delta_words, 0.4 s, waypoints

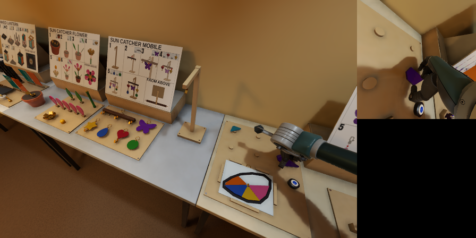R 447 559 314, 16 95 -26, 82 2 57, 30, tips 16 16 107, 16 78 108, 7 44 74, -10 40 66, -22 39 59. Base. Camera 571, 0 70 71, 100 0 0

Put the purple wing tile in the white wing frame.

R down 8 close 1t500500500i500500500m500500500r500500500l500500499 B500500500
